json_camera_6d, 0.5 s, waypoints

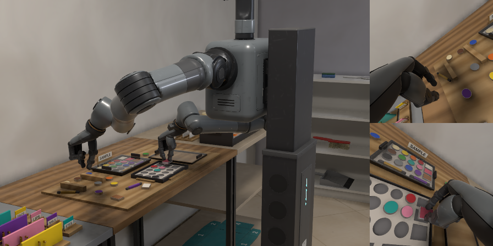R -70 136 1995, 1 98 22, -70 -15 70, 0, tips 16 35 124, 25 59 126, 6 45 63, -14 42 57. L -331 138 1649, 1 98 21, 91 8 -42, 3, tips 17 -32 124, 25 -60 125, 6 -44 75, -13 -40 67. Base. Camera 611, -1 -98 -21
{"right": {"position": [-0.070, 0.136, 1.995], "rotation": [-0.717, 0.160, -0.679, -0.697, -0.151, 0.701], "gripper": 0.000, "thumb": [0.016, 0.035, 0.124], "index": [0.025, 0.059, 0.126], "middle": [0.006, 0.045, 0.063], "ring": [-0.014, 0.042, 0.057]}, "left": {"position": [-0.331, 0.138, 1.649], "rotation": [0.425, -0.197, 0.883, 0.905, 0.085, -0.416], "gripper": 0.003, "thumb": [0.017, -0.032, 0.124], "index": [0.025, -0.060, 0.125], "middle": [0.006, -0.044, 0.075], "ring": [-0.013, -0.040, 0.067]}, "base": [0.000, 0.000, 0.000]}

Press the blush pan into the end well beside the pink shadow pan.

{"right": {"position": [-0.070, 0.144, 1.995], "rotation": [-0.731, 0.158, -0.664, -0.683, -0.156, 0.714], "gripper": 0.000, "thumb": [0.018, 0.048, 0.120], "index": [0.024, 0.045, 0.121], "middle": [0.006, 0.045, 0.063], "ring": [-0.013, 0.042, 0.057]}, "left": {"position": [-0.331, 0.138, 1.650], "rotation": [0.425, -0.197, 0.883, 0.905, 0.085, -0.416], "gripper": 0.003, "thumb": [0.017, -0.032, 0.124], "index": [0.024, -0.060, 0.125], "middle": [0.006, -0.044, 0.075], "ring": [-0.013, -0.040, 0.067]}, "base": [0.000, 0.000, 0.000]}
